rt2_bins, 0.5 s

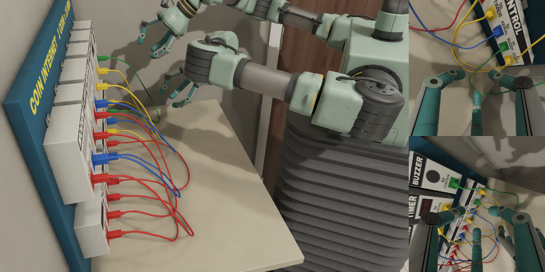R 659 3 1134, 64 31 -70, -63 -31 -71, 50, tips 0 -33 147, 28 16 146, -28 16 147. L 596 9 978, 60 42 -68, 56 39 73, 50, tips 0 33 147, 28 -16 147, -29 -16 147. Base. Camera 148 862 1504, 29 -76 -58, -93 -36 0

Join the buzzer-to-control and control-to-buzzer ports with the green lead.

0 116 132 125 128 128 111 165 128 128 128 128 128 128 128 128 128 109 124 130 126 131 128 166 128 128 128 128 128 128 129 128 128 128 128 128
